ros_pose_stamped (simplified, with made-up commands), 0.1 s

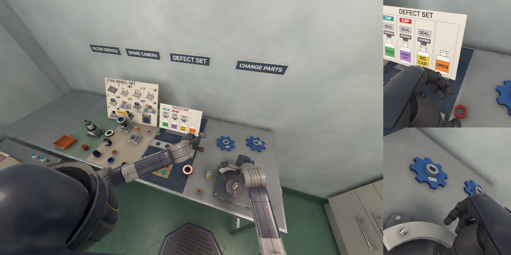R 475 -108 932, 8 4 -100, 100 -5 8, 24, tips 15 20 124, 16 73 126, 6 44 73, -10 40 63, -22 40 57. L 515 124 994, 36 -43 -83, -77 -64 0, 39, tips 15 -20 124, 24 -74 125, 6 -74 125, -10 -40 66, -21 -39 60. Base. Camera 109 26 1575, 65 21 -73, 31 -95 0
right_pose: {position: {x: 0.4749, y: -0.1076, z: 0.9324}, orientation: {x: 0.724, y: 0.688, z: 0.042, w: 0.013}}
right_gripper: {position: 0.0237}
right_thumb: {thumb_x: 0.0148, thumb_y: 0.0198, thumb_z: 0.1244}
right_index: {index_x: 0.0156, index_y: 0.0733, index_z: 0.1258}
right_middle: {middle_x: 0.0060, middle_y: 0.0437, middle_z: 0.0731}
right_ring: {ring_x: -0.0101, ring_y: 0.0399, ring_z: 0.0632}
right_little: {little_x: -0.0218, little_y: 0.0398, little_z: 0.0572}
left_pose: {position: {x: 0.5150, y: 0.1240, z: 0.9939}, orientation: {x: 0.865, y: -0.406, z: 0.267, w: 0.126}}
left_gripper: {position: 0.0394}
left_thumb: {thumb_x: 0.0150, thumb_y: -0.0197, thumb_z: 0.1244}
left_index: {index_x: 0.0237, index_y: -0.0741, index_z: 0.1253}
left_middle: {middle_x: 0.0064, middle_y: -0.0741, middle_z: 0.1251}
left_ring: {ring_x: -0.0097, ring_y: -0.0402, ring_z: 0.0662}
left_little: {little_x: -0.0212, little_y: -0.0390, little_z: 0.0596}
base: {forward: 0.0000, left: 0.0000, turn_left: 0.000}

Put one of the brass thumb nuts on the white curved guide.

right_pose: {position: {x: 0.4747, y: -0.1075, z: 0.9323}, orientation: {x: 0.724, y: 0.688, z: 0.042, w: 0.013}}
right_gripper: {position: 0.0238}
right_thumb: {thumb_x: 0.0147, thumb_y: 0.0201, thumb_z: 0.1244}
right_index: {index_x: 0.0154, index_y: 0.0733, index_z: 0.1258}
right_middle: {middle_x: 0.0060, middle_y: 0.0439, middle_z: 0.0737}
right_ring: {ring_x: -0.0101, ring_y: 0.0399, ring_z: 0.0658}
right_little: {little_x: -0.0210, little_y: 0.0389, little_z: 0.0586}
left_pose: {position: {x: 0.5151, y: 0.1240, z: 0.9937}, orientation: {x: 0.865, y: -0.406, z: 0.267, w: 0.125}}
left_gripper: {position: 0.0393}
left_thumb: {thumb_x: 0.0152, thumb_y: -0.0200, thumb_z: 0.1244}
left_index: {index_x: 0.0237, index_y: -0.0743, index_z: 0.1252}
left_ring: {ring_x: -0.0098, ring_y: -0.0401, ring_z: 0.0658}
left_little: {little_x: -0.0209, little_y: -0.0389, little_z: 0.0597}
base: {forward: 0.0001, left: 0.0001, turn_left: 0.000}
